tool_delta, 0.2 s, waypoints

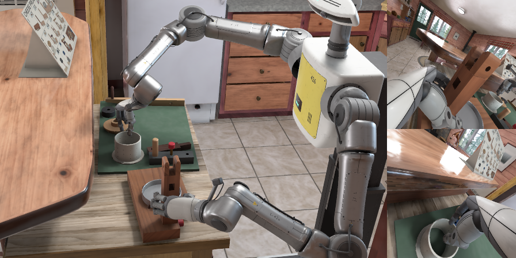R -197 1034 1686, 0 100 -1, -70 0 71, 13, tips 15 30 136, 17 73 138, 6 46 86, -11 42 74. L -16 1027 1299, -21 42 88, 97 1 22, 72, tips 11 -7 134, 25 -95 135, 6 -95 135, -12 -96 131. Base. Camera 1163, 3 52 86, 100 -5 0

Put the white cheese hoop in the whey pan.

R500500500500500500568t494463498i504533499m497558549r497541557 L500500500500500500499t500500500i500500500m500500500r500499500 B500500500
